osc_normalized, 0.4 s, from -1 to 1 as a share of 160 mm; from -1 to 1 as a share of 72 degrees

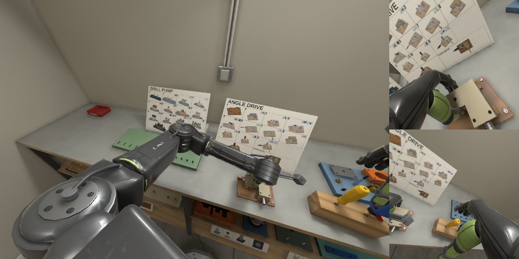R 456 -193 314, 0 0 -100, 100 0 0, 96, tips 15 -12 123, 21 106 124, 4 106 125, -13 107 122, -28 104 102. L 495 5 49, -2 -6 -100, -95 -31 4, 38, tips 14 -18 124, 24 -71 125, 7 -71 124, -10 -43 56, -22 -41 51. Base. Head 36 40. Camera 92 48 597, 62 45 -64, 58 -81 0

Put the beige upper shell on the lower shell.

[0.002, 0.000, -0.001, 0.000, 0.000, 0.000, -1.00, 0.000, 0.000, 0.000, 0.000, 0.000, 0.000, 0.000, 0.000, 0.000, 0.000, 0.000, 0.000, 0.000, 0.000, 0.000, 0.002, 0.000, -0.001, 0.000, 0.000, 0.000, 0.01, -0.020, 0.239, 0.057, 0.011, -0.128, 0.025, 0.006, -0.122, 0.032, 0.000, 0.000, 0.000, 0.000, 0.000, 0.000, 0.000, 0.000, 0.000, 0.000, 0.000]
